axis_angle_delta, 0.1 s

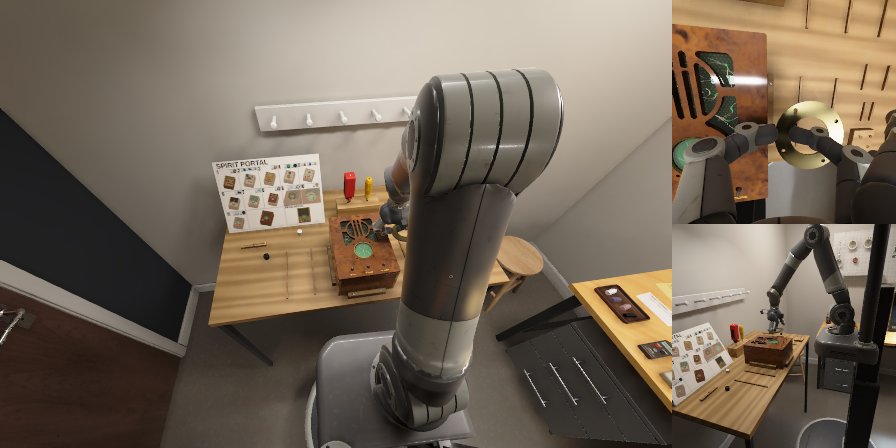R 512 -107 158, 14 -15 -98, 4 -99 16, 12, tips 0 -20 159, 30 126 155, 0 16 160, -30 125 157. Base. Head -5 50. Camera 16 150 822, 63 -6 -77, -9 -100 0

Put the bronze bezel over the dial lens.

position: -2.1 5.8 0.8; rotation: -0.66 0.74 0.07 0.7; gripper: 0.0; thumb: 0.0 2.3 -1.6; index: 0.0 0.0 0.0; middle: 0.0 -3.4 -2.7; ring: 0.0 0.2 -0.1
base: 0.0 0.0 0.0
head: -0.1 0.0
